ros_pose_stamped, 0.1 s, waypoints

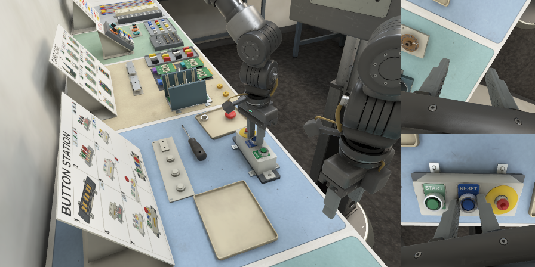R 400 -24 78, 0 0 -100, -5 -100 0, 28. L 486 292 171, 0 0 -100, -100 10 0, 56. Base. Camera 862 434 617, -41 -67 -62, -82 57 -8
right_pose: {position: {x: 0.3997, y: -0.0244, z: 0.0777}, orientation: {x: -1.000, y: 0.024, z: 0.000, w: 0.000}}
right_gripper: {position: 0.0275}
left_pose: {position: {x: 0.4863, y: 0.2924, z: 0.1712}, orientation: {x: 0.672, y: -0.740, z: 0.000, w: 0.001}}
left_gripper: {position: 0.0565}
base: {forward: 0.0000, left: 0.0000, turn_left: 0.000}

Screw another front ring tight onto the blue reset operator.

right_pose: {position: {x: 0.4000, y: -0.0235, z: 0.0780}, orientation: {x: -0.982, y: 0.187, z: 0.000, w: 0.000}}
right_gripper: {position: 0.0177}
left_pose: {position: {x: 0.4863, y: 0.2921, z: 0.1715}, orientation: {x: 0.669, y: -0.743, z: 0.000, w: 0.001}}
base: {forward: 0.0001, left: 0.0000, turn_left: 0.000}
